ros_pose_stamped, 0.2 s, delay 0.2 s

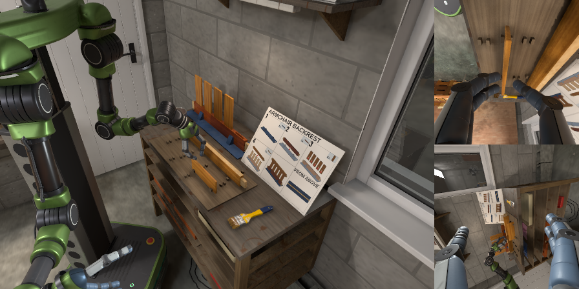R 402 -459 218, 65 67 -35, -29 -21 -93, 126, tips 0 -75 146, 12 74 147, -12 74 147. L 457 157 125, 36 -29 -89, 72 69 6, 21, tips 0 19 146, 12 -18 147, -12 -19 146. Base. Camera 712 -810 901, -14 80 -59, 99 17 0
right_pose: {position: {x: 0.4022, y: -0.4591, z: 0.2181}, orientation: {x: -0.753, y: 0.332, z: -0.195, w: 0.534}}
right_gripper: {position: 0.1261}
right_thumb: {thumb_x: 0.0000, thumb_y: -0.0749, thumb_z: 0.1456}
right_index: {index_x: 0.0115, index_y: 0.0737, index_z: 0.1467}
right_middle: {middle_x: -0.0115, middle_y: 0.0737, middle_z: 0.1467}
left_pose: {position: {x: 0.4574, y: 0.1574, z: 0.1252}, orientation: {x: 0.387, y: 0.891, z: -0.063, w: 0.229}}
left_gripper: {position: 0.0206}
left_thumb: {thumb_x: 0.0000, thumb_y: 0.0193, thumb_z: 0.1458}
left_index: {index_x: 0.0115, index_y: -0.0184, index_z: 0.1467}
left_middle: {middle_x: -0.0115, middle_y: -0.0185, middle_z: 0.1463}
base: {forward: 0.0000, left: 0.0000, turn_left: 0.000}

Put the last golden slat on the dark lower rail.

right_pose: {position: {x: 0.4026, y: -0.4591, z: 0.2179}, orientation: {x: -0.753, y: 0.332, z: -0.195, w: 0.534}}
right_thumb: {thumb_x: 0.0000, thumb_y: -0.0748, thumb_z: 0.1456}
right_index: {index_x: 0.0115, index_y: 0.0736, index_z: 0.1468}
right_middle: {middle_x: -0.0115, middle_y: 0.0736, middle_z: 0.1468}
left_pose: {position: {x: 0.4574, y: 0.1563, z: 0.1108}, orientation: {x: 0.387, y: 0.889, z: -0.063, w: 0.236}}
left_gripper: {position: 0.0205}
left_thumb: {thumb_x: 0.0000, thumb_y: 0.0189, thumb_z: 0.1458}
left_index: {index_x: 0.0115, index_y: -0.0185, index_z: 0.1466}
left_middle: {middle_x: -0.0115, middle_y: -0.0186, middle_z: 0.1462}
base: {forward: 0.0002, left: -0.0002, turn_left: 0.000}
